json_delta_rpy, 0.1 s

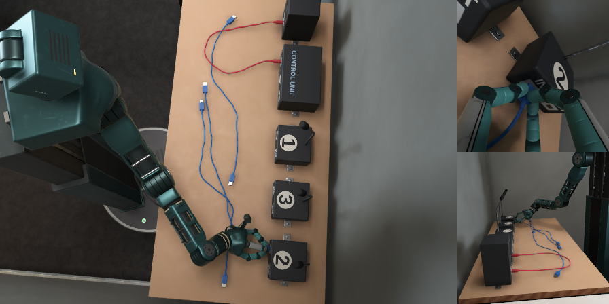R 403 -451 46, 77 -45 -45, -25 -87 43, 5, tips 0 -16 150, 0 0 142, -13 8 150. Base. Camera 293 -392 1487, 5 20 -98, 96 -26 0

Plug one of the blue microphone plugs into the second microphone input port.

{"arm": {"position": {"x": -4.5, "y": 1.6, "z": -0.1}, "grip": 0.12}, "base": {"forward": 0.3, "left": 0.0, "turn_left": 0.1}}
